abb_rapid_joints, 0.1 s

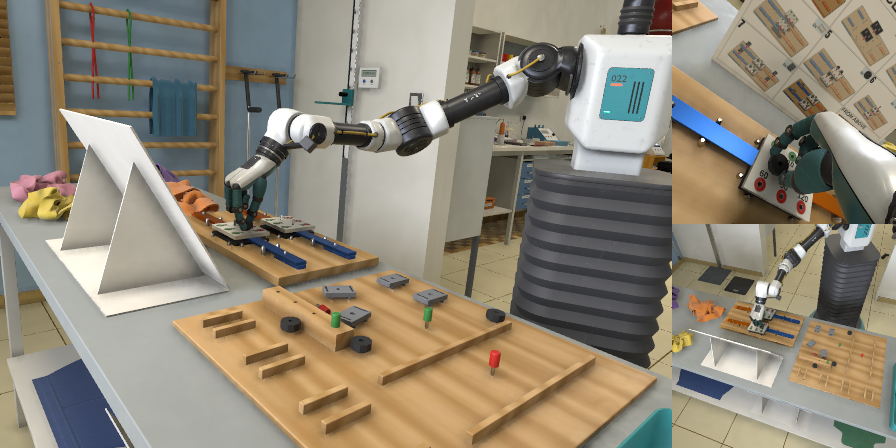R joints 24 56 59 47 -56 6, 456 -705 62, 0 0 -100, 87 -50 0, 2, tips 3 36 125, 28 61 126, 6 45 69, -10 42 62, -22 40 56. Torso joints 332. Base. Camera 1320 -193 315, -91 -33 -24, -36 93 7
MoveAbsJ [24.4,56.0,59.1,46.9,-55.9,5.5], vmax, fine, tool0;
g_MoveTo 1.9;
Set_thumb [2.8,35.8,124.7];
Set_index [28.3,60.6,125.8];
Set_middle [6.4,44.9,69.3];
Set_ring [-10.1,41.5,62.3];
Set_little [-21.7,40.2,56.1];
Set_torso [331.6];
Set_base [0.0,0.0,0.0];

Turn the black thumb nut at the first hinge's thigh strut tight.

MoveAbsJ [24.4,56.0,59.0,46.9,-55.9,5.5], vmax, fine, tool0;
g_MoveTo 0.0;
Set_thumb [13.8,43.8,122.7];
Set_index [22.7,51.3,122.6];
Set_middle [6.4,44.8,69.4];
Set_ring [-10.2,41.5,62.6];
Set_little [-20.9,40.3,55.2];
